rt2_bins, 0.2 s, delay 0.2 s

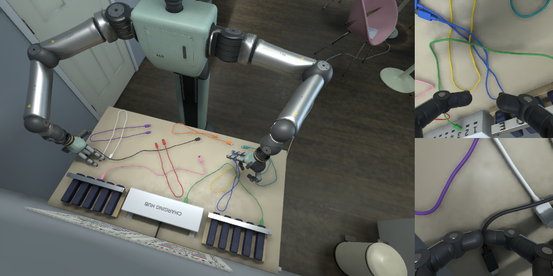R 526 -360 3, -12 19 -98, 50 86 10, 0, tips 0 -9 129, 23 88 140, 0 6 131, -23 89 139. L 465 440 138, 20 -15 -97, 63 78 1, 25, tips 0 23 129, 23 -103 129, 0 -20 131, -23 -103 129. Base. Camera 768 305 966, -46 -8 -89, -26 96 5

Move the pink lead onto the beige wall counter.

0 126 125 127 129 130 119 255 128 129 127 128 125 130 128 127 128 128 125 129 128 128 128 128 128 128 204 128 128 128 128 128 128 128 128 128 128 128 128 128 128 128
